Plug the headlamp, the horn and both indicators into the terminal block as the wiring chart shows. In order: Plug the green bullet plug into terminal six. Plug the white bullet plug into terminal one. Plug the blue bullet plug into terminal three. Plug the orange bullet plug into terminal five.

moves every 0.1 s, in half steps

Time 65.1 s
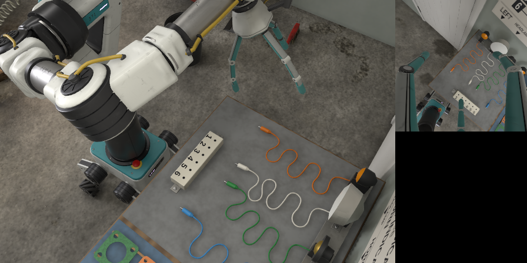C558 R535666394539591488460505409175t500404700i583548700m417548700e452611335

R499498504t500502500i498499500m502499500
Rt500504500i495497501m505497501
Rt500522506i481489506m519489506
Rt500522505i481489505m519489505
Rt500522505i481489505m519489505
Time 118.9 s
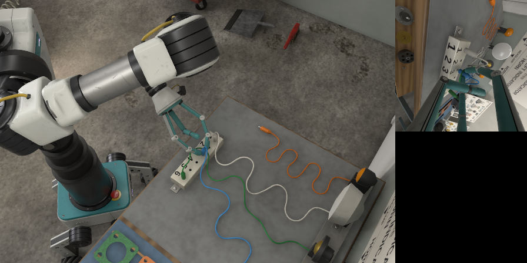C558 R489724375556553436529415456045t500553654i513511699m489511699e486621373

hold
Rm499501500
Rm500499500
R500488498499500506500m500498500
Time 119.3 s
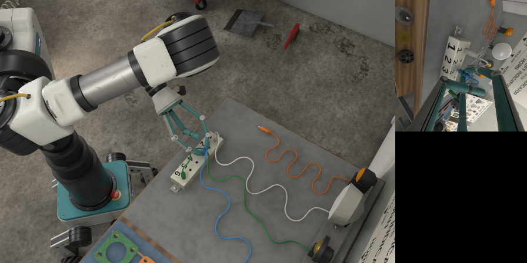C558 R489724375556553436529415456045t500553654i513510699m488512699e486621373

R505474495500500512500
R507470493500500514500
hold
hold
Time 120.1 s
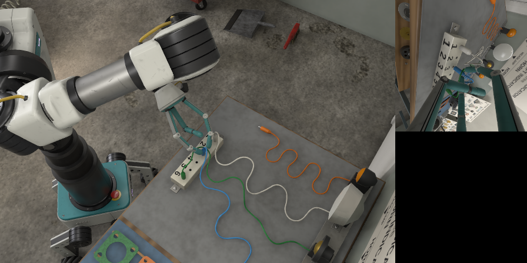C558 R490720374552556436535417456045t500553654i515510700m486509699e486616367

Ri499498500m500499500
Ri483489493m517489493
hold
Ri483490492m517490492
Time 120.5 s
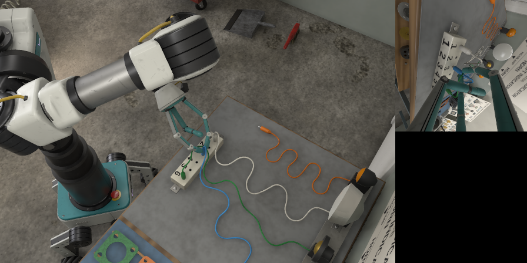C558 R490720374552556436535417456036t500553654i509504697m490504697e486616367

Ri482492492m518491492
Rm518493492
Ri483494493m517494493
hold
hold
Ri483495494
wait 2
R496508501
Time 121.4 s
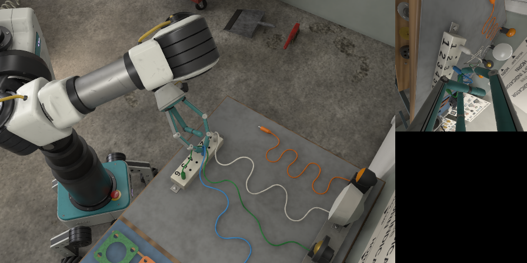C558 R490720374552556436535417456035t500553654i508502696m491503697e486616367

R494512501
R493516503
R493518503500500502500
R493520503
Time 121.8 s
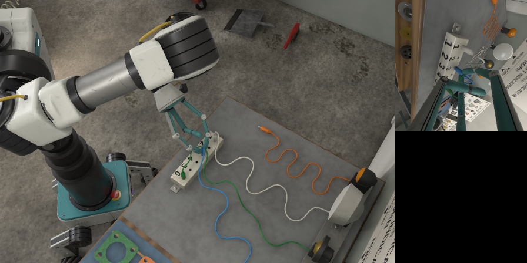C558 R490721374552555435535417457037t500553654i508506697m490507697e486618369

R495520503i484491493m518490492
R496520501i484488493
R498518502
R496516501
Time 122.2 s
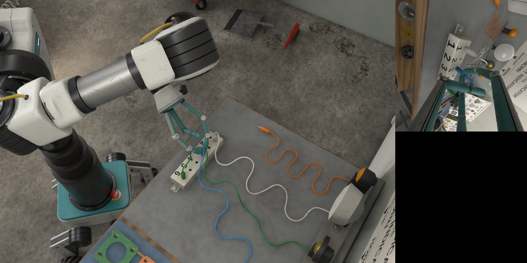C558 R489722375552555435535417457039t500553654i509508697m490508697e486619370

Rm517487492
hold
hold
Ri505503500m495503500
Ri508505500m492505500
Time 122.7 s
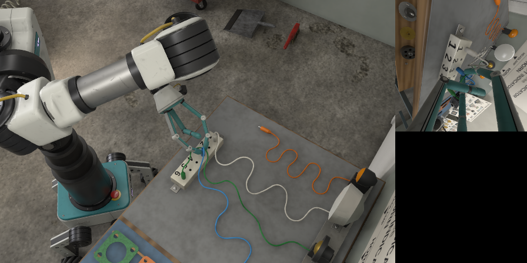C558 R489724375552556435535417457043t500553654i511510697m489511697e487620370

Ri510505499m489505499
Ri507504500m493503500
Ri501498501m499498501
Ri497496502m503495502
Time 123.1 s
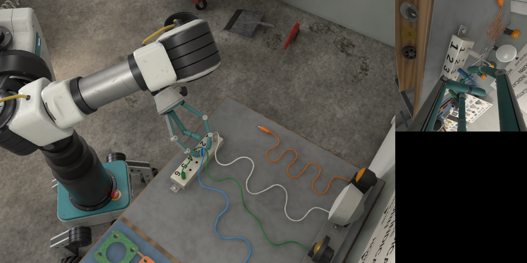C558 R489725375552556436535417456053t500553654i518513698m482513697e487621370

Ri496495502m503495502
Rm502497502
hold
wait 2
Ri494496500m506496500
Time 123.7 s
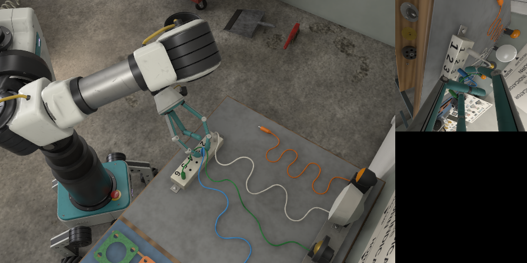C558 R489725375552556436535417456046t500553654i515509699m485509700e487620370

hold
hold
Ri495497500m503498500
Ri493496499m504497499
Ri491494498m506496498
Ri490494497m508495497
Ri488493496m509494497
Ri487494495m511494496
Ri487494494m512494496
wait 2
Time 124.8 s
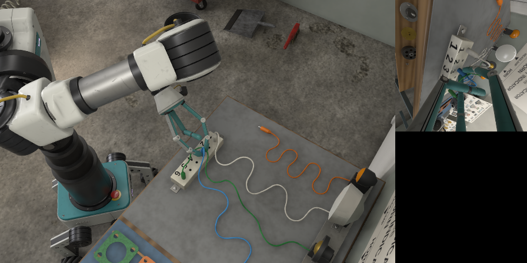C558 R489724375552556436535417457038t500553654i510505700m490505700e487620370

R500494500
R500488498
R500486498
hold
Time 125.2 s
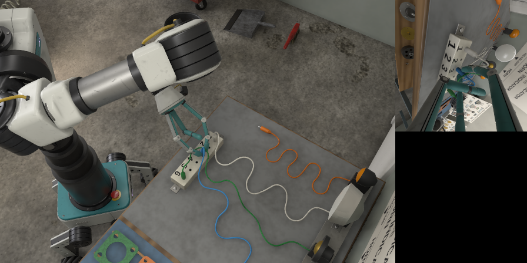C558 R490723374552556436536417456037t500553654i511501699m489501700e487619369

hold
hold
Ri498509501m502509500
Ri497514501m503514499
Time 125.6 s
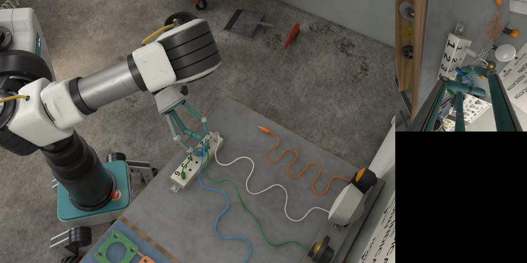C558 R490723374552556436536417456038t500553654i511503700m489503700e487619368

Ri508511500m493511499
Ri509503498m490504499
Ri511494497m487494499
Ri502496500m497496501
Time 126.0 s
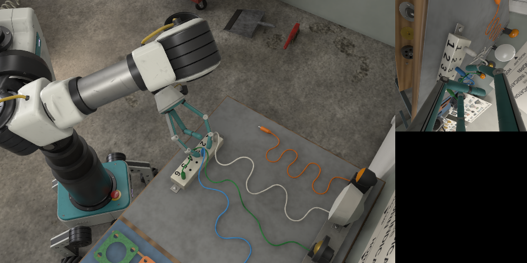C558 R490723374552556436535417456052t500553654i520507698m479508698e487619369

Ri497499501m503498501
Ri495501502m506501501
hold
Ri498501500m502501500
hold
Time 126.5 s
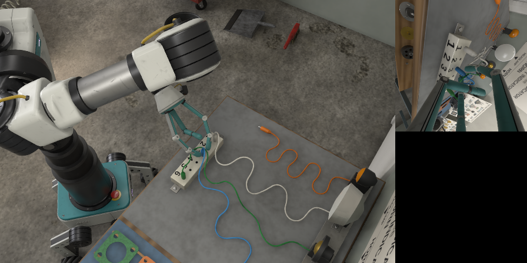C558 R490723374552556436535417456046t500553654i515509699m485509700e487619369

hold
R498460514500500502500
R500424524503498507500
R511404532507496519500
R525406531512496535500
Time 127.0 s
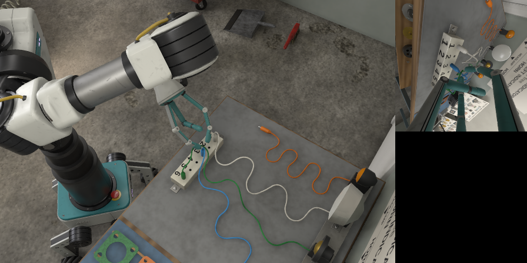C558 R490714377550559437539419456046t500553654i515509699m485509700e485612365

R546418528514496545500
R562430527518496550500
R578442528522496551500
R590450528525498551500
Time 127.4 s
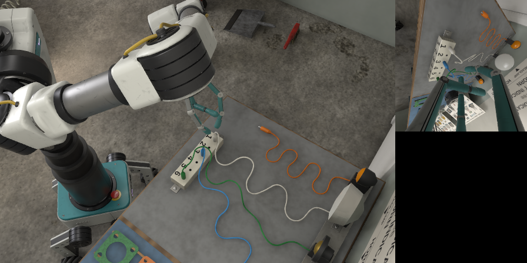C558 R498704382533576444559437450046t500553654i515509699m485509700e483605346

R605464527529498552500
R614474522534500551500e511544437
R618488521536500549500e516554456
R619500517541500546500
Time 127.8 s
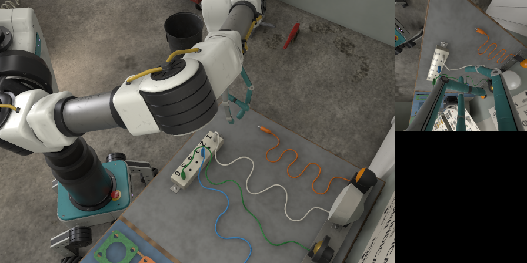C558 R514700387508591458574467441046t500553654i515509699m485509700e485611335

R615514514544500540500
R612526510548500537500
R605540506551498535500
R595550505555498532500
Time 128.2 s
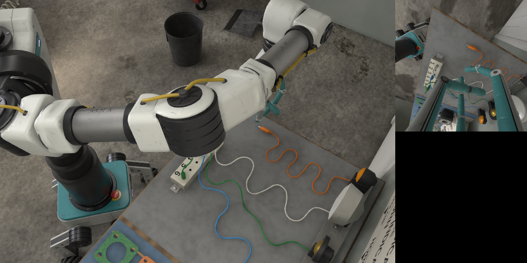C558 R531704391485597483578501437046t500553654i515509699m485509700e488624332

R581562500558498530500
R567570498558496529500
R550576495553496524500
R533578496547496519500
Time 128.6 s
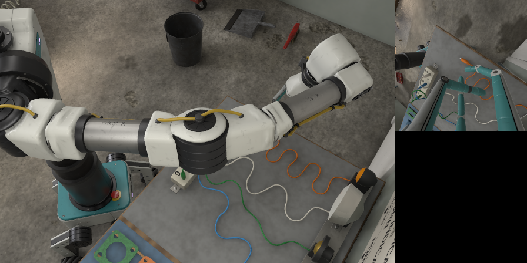C558 R542715393467594513575534444046t500553654i515509699m485509700e491642333

R517556497532498512500
R506530499
hold
hold
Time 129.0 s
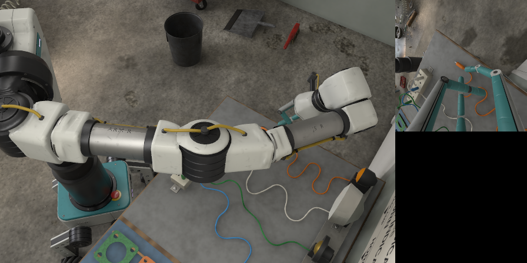C558 R545722393462589526574546450046t500553654i515509699m485509700e492650334

hold
hold
hold
R484512509503500505500
R470528519506500511500
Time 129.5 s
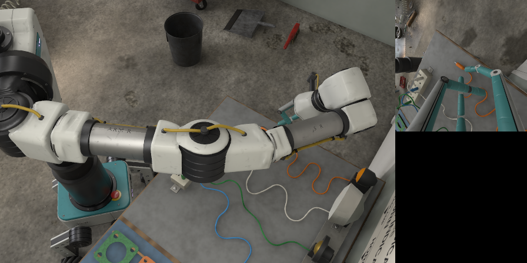C558 R544722394462589526574546450046t500553654i515509699m485509700e492651334

R466546522509498516500
R468552521511500516500
R477544514508500512500
R486530508505500507500
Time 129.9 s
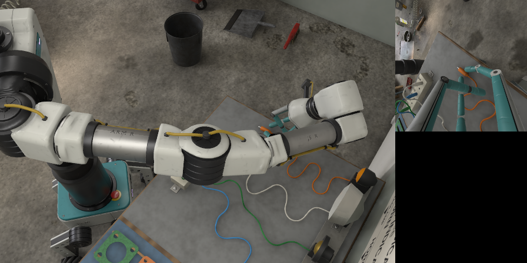C558 R539730397454584530569555453046t500553654i515509699m485509700e492658336

R493518503
R496510501
R496506501
Ri500501501m500502501
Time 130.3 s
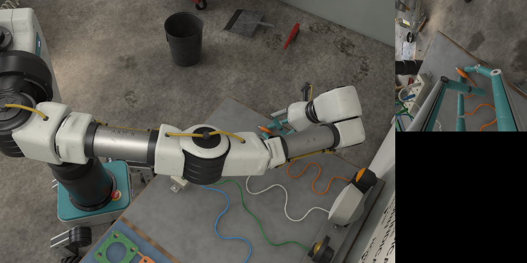C558 R539732397453583531569556454045t500553654i515508699m485508699e492660337

Ri500503501m500503501
Ri501504502m500505501
Ri501505502m500506501
Ri502506503m500507502
Ri482492493m519492493
Ri482491493
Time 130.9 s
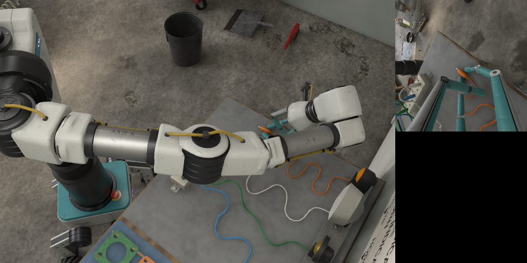C558 R539732397454583531569556454043t500553654i513508699m487508699e492660337

Ri485492494m514492494
Ri488500497m511500497
Ri488503497
Rm512501497
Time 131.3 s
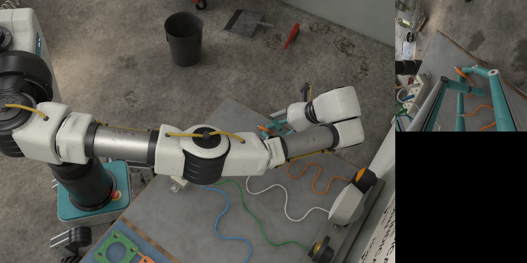C558 R539733397453583531569556454037t500553654i510503698m490504697e491660337

hold
hold
hold
hold
R492468499492502497500
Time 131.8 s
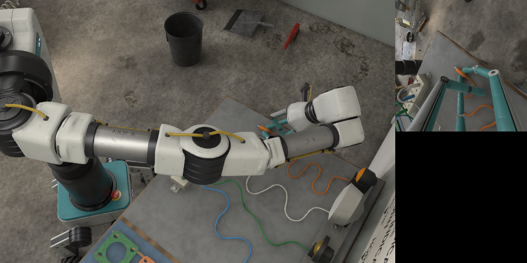C558 R539733397453583531569556454038t500553654i510504698m490504698e491660337

R488436498483502493500
R478406498470504485500e500412465
R467396494459506479500e496392465
R451396489452506475500
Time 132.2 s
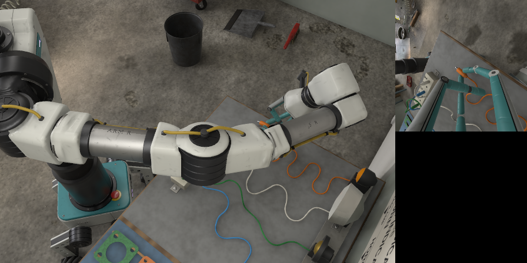C558 R537721396460589520571544446038t500553654i510506698m490505698e491648331

R438402481446506472500
R425410475444504470500
R414422469445502468500
R403434463445502466500
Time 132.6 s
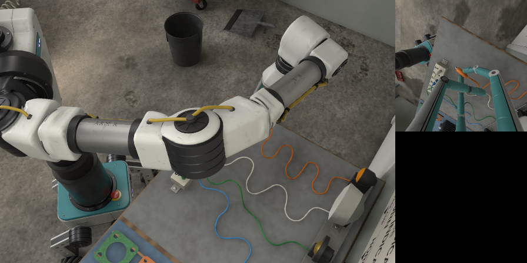C558 R527707391476597493575514435038t500553654i510506698m490506698e488629326

R398448458447502464500e472412485
R392462455452500461500e471416491
R389476450454500459500
R385488449457500458500
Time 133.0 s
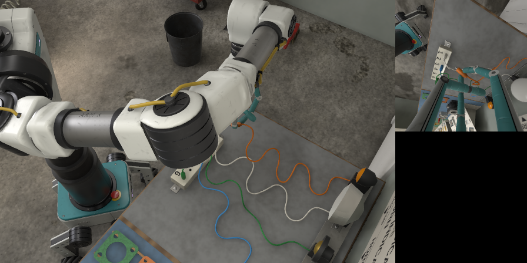C558 R512700381497594466573479435038t500553654i510505698m490506698e484615324

R383502449459500454500
R387516450462502453500
R393526453466502449500e498468557
R404536457470504450500e506480578
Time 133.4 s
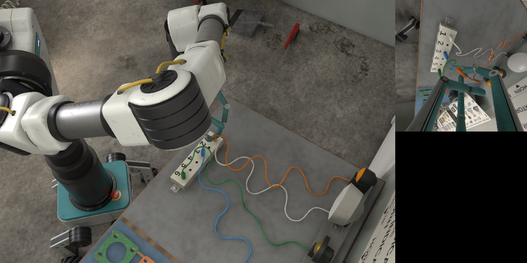C558 R495702371521582446563447443038t500553654i510505698m490506698e482607329

R417544463474504451500
R430552469476506453500
R441560475480506454500
R454570482483506458500
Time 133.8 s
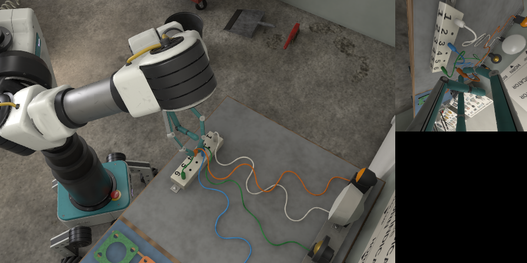C558 R484709365540565435544424451038t500553654i510505698m490506698e485608347

R466574488486506467500
R479556492492504478500
R488532498
hold
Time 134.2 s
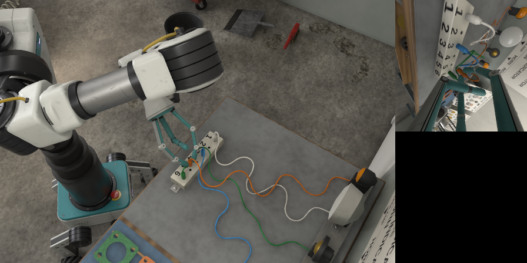C558 R481718363547554430530416455038t500553654i510506698m490506698e488619362

hold
hold
hold
hold
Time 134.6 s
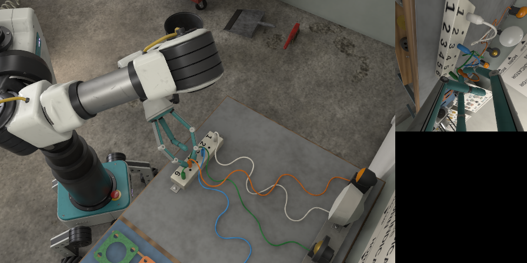C558 R481719363547554430530416455039t500553654i510506698m490506698e488619362

hold
hold
R498500500498500500500
R496506499
R496510499496500499500
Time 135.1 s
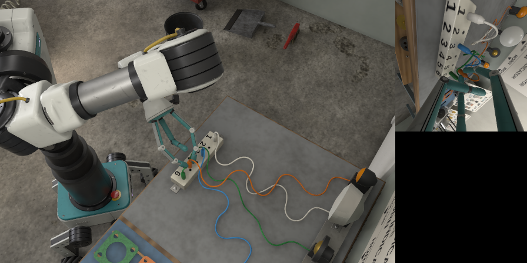C558 R481719362547554430530416456039t500553654i511506698m490506698e488620363

R498514502496500499500
R498514502
R498514502
R498512502
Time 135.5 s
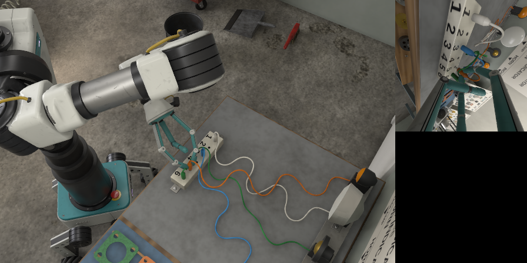C558 R481722362547552429530415457039t500553654i511506698m490507698e488622365

R495512503
R495512503
R495512503
R498510502
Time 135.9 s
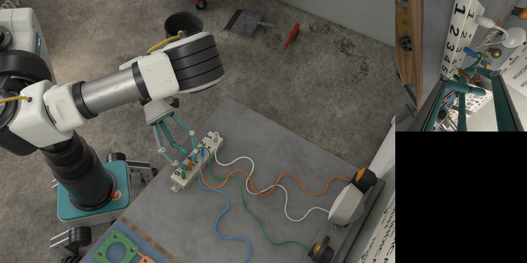C558 R480723363548552429530415457042t500553654i511509698m490510698e489624366

R498510502
R498510502
R498496500
hold
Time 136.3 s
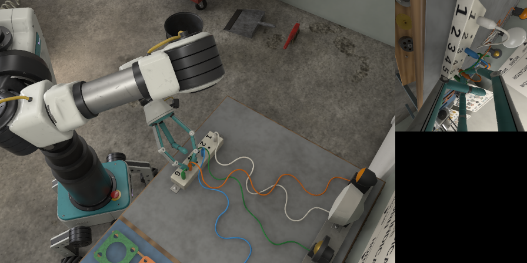C558 R480724363548552429530415457042t500553654i511510698m490511698e489625366

hold
R498498500
hold
hold
R498500500500500502500
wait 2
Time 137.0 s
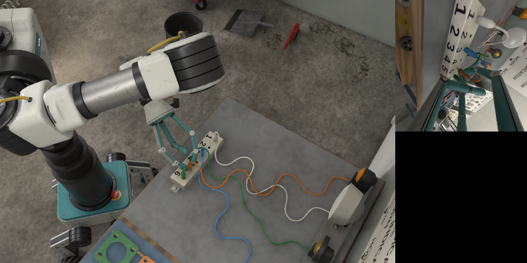C558 R480723363547552429530415457041t500553654i511509698m490510698e489624366

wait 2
R498502502
R498504502
R498506502
R498508502
